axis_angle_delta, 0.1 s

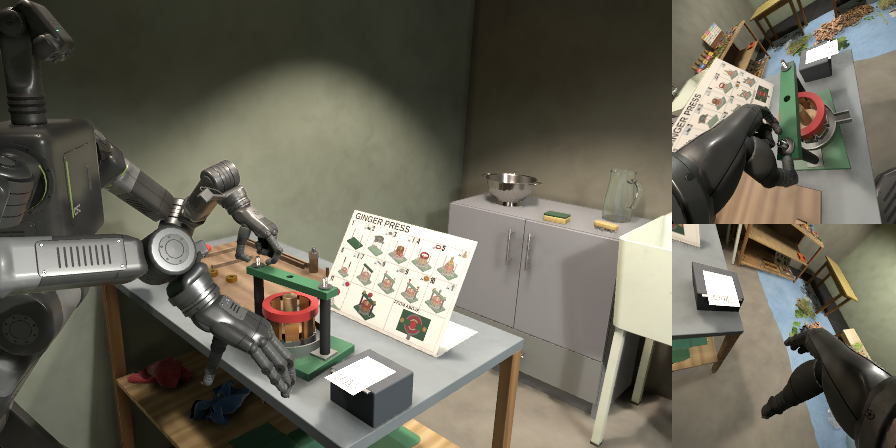R 401 -404 990, 0 0 -100, 99 -17 0, 96, tips 15 -12 123, 21 106 124, 4 106 125, -13 107 122, -28 104 102. L 413 88 984, -3 -7 -100, -91 42 0, 23, tips 17 -20 107, 17 -73 108, 6 -44 70, -10 -42 60, -21 -39 55. Base. Camera 435 -1117 1434, 13 95 -28, 99 -13 1

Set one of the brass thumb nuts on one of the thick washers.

right position: 0.0 0.0 0.0; rotation: -0.93 -0.38 -0.02 0.1; thumb: 0.0 0.0 0.0
left position: 0.0 -0.1 1.7; gripper: 2.4; thumb: 0.0 0.0 0.0; index: 0.0 -0.1 0.0; middle: 0.0 0.0 0.3; ring: 0.0 0.2 0.4; little: 0.1 0.0 0.3
base: 0.0 0.0 0.0
